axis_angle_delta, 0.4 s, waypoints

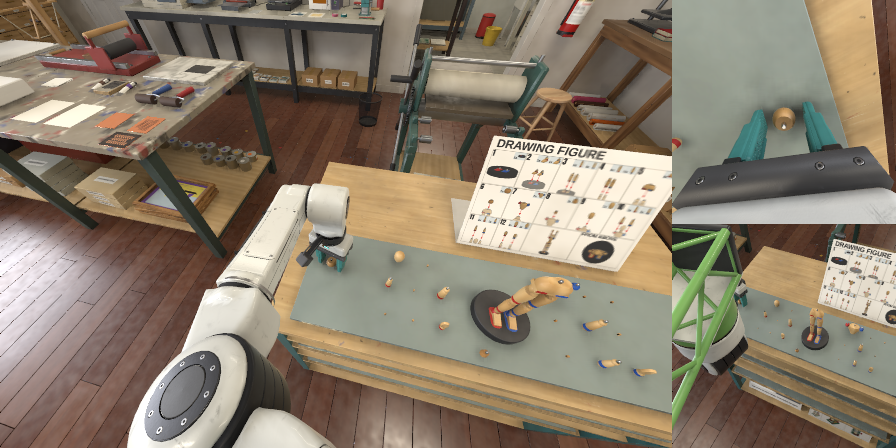R 823 203 867, 0 0 -100, 48 88 0, 48. Base. Camera 518 194 1422, 62 -1 -79, -1 -100 0

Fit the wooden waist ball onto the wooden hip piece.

position: 0.0 0.0 0.0; rotation: 0.67 -0.69 -0.28 0.3; gripper: 0.8
base: 0.0 0.0 0.0
